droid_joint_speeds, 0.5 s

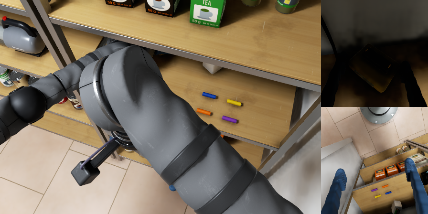R joints 121 38 -86 112 -103 127 -146, 395 -130 1207, 0 0 -100, 0 100 0, 124. L joints 65 7 -49 27 44 -33 -159, 905 181 870, 81 -10 -57, -13 -99 0, 111. Camera 280 -268 1722, 39 30 -87, 55 -83 -4

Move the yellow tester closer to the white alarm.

[0.00, 0.00, 0.00, 0.00, 0.00, 0.00, 0.00, 0.00, -0.05, -0.20, 0.01, 0.41, -0.33, -0.97, 1.07, 0.33]
